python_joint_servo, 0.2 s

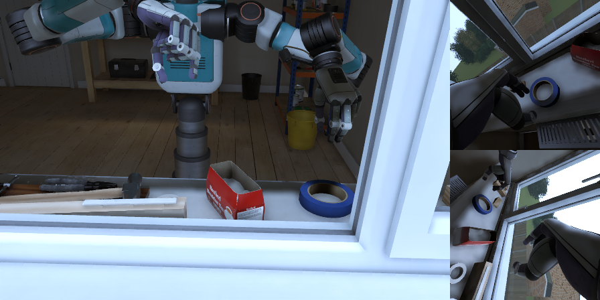R joints 94 28 -68 98 67 -60 -9, 621 45 272, 52 3 -85, 28 94 20, 24, tips 15 18 122, 15 77 123, 6 36 87, -9 32 78, -18 32 70. L joints 47 63 -26 116 48 -91 50, 536 353 134, 0 0 -100, -95 -30 0, 40, tips 15 -19 122, 23 -75 123, 7 -75 123, -8 -31 78, -19 -32 71. Torso joints 311. Camera 1270 138 419, -91 -1 -41, -2 100 2
right.servo_j([1.640, 0.486, -1.185, 1.707, 1.175, -1.043, -0.160])
right.gripper.move(0.024)
right.move_thumb(0.015, 0.018, 0.122)
right.move_index(0.015, 0.077, 0.123)
right.move_middle(0.006, 0.036, 0.087)
right.move_ring(-0.009, 0.032, 0.078)
right.move_little(-0.018, 0.032, 0.070)
left.servo_j([0.826, 1.097, -0.458, 2.029, 0.840, -1.596, 0.868])
left.gripper.move(0.040)
left.move_thumb(0.015, -0.019, 0.122)
left.move_index(0.023, -0.075, 0.123)
left.move_middle(0.007, -0.075, 0.123)
left.move_ring(-0.008, -0.031, 0.078)
left.move_little(-0.019, -0.032, 0.071)
torso.move(0.311)

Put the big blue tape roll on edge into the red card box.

right.servo_j([1.624, 0.457, -1.188, 1.669, 1.237, -0.984, -0.348])
right.move_thumb(0.015, 0.017, 0.122)
right.move_ring(-0.009, 0.031, 0.077)
left.servo_j([0.811, 1.061, -0.485, 2.016, 0.777, -1.591, 0.911])
left.gripper.move(0.041)
left.move_thumb(0.015, -0.020, 0.122)
left.move_ring(-0.009, -0.031, 0.078)
left.move_little(-0.018, -0.032, 0.071)
